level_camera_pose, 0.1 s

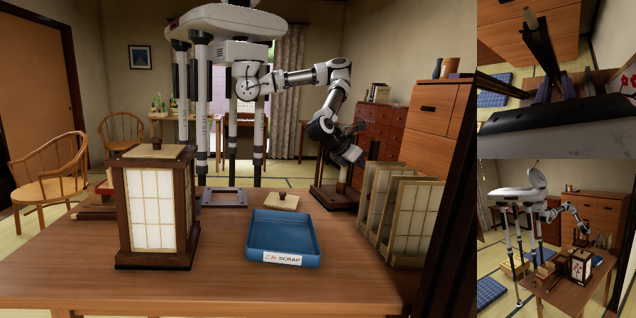R 431 244 786, 81 58 9, 11 0 -99, 19. Base. Camera 386, 1 27 96, 100 -3 0
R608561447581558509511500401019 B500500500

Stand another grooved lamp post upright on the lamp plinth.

R608562447581558509511500401001
